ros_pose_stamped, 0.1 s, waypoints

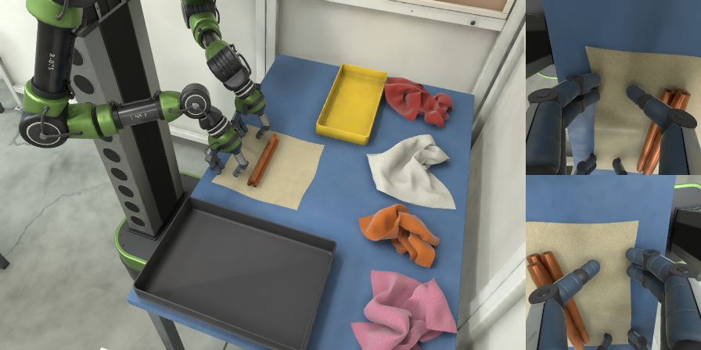R 295 -124 17, 0 0 -100, -100 0 0, 30, tips 0 -24 145, 12 22 146, -12 23 147. L 298 40 17, 0 0 -100, 100 0 0, 29, tips 0 24 146, 12 -23 146, -12 -23 146. Base. Camera 672 -813 892, -24 61 -75, 93 37 0
right_pose: {position: {x: 0.2953, y: -0.1237, z: 0.0170}, orientation: {x: 0.706, y: -0.708, z: -0.003, w: 0.001}}
right_gripper: {position: 0.0297}
right_thumb: {thumb_x: 0.0000, thumb_y: -0.0243, thumb_z: 0.1453}
right_index: {index_x: 0.0115, index_y: 0.0224, index_z: 0.1465}
right_middle: {middle_x: -0.0115, middle_y: 0.0226, middle_z: 0.1466}
left_pose: {position: {x: 0.2979, y: 0.0403, z: 0.0170}, orientation: {x: 0.708, y: 0.706, z: -0.001, w: 0.001}}
left_gripper: {position: 0.0293}
left_thumb: {thumb_x: 0.0000, thumb_y: 0.0238, thumb_z: 0.1455}
left_index: {index_x: 0.0115, index_y: -0.0227, index_z: 0.1465}
left_middle: {middle_x: -0.0115, middle_y: -0.0226, middle_z: 0.1465}
base: {forward: 0.0000, left: 0.0000, turn_left: 0.000}

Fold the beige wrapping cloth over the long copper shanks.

right_pose: {position: {x: 0.2970, y: -0.1242, z: 0.0148}, orientation: {x: 0.706, y: -0.708, z: 0.003, w: -0.001}}
right_gripper: {position: 0.0209}
right_thumb: {thumb_x: 0.0000, thumb_y: -0.0204, thumb_z: 0.1452}
right_index: {index_x: 0.0115, index_y: 0.0175, index_z: 0.1465}
right_middle: {middle_x: -0.0115, middle_y: 0.0182, middle_z: 0.1465}
left_pose: {position: {x: 0.2998, y: 0.0409, z: 0.0138}, orientation: {x: 0.705, y: 0.709, z: 0.002, w: 0.000}}
left_gripper: {position: 0.0198}
left_thumb: {thumb_x: 0.0000, thumb_y: 0.0188, thumb_z: 0.1455}
left_index: {index_x: 0.0115, index_y: -0.0177, index_z: 0.1464}
left_middle: {middle_x: -0.0115, middle_y: -0.0176, middle_z: 0.1464}
base: {forward: -0.0001, left: -0.0001, turn_left: 0.000}
